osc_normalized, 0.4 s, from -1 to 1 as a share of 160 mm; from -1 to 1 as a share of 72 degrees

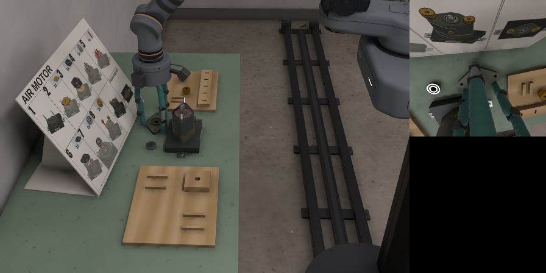R 674 -86 6, 0 0 -100, 53 -85 0, 62. Base. Camera 457 1156 874, 5 -80 -60, -100 -5 -2

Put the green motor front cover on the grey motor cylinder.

[0.001, 0.000, 0.044, 0.000, 0.000, 0.000, 0.17, 0.000, 0.000, 0.000]
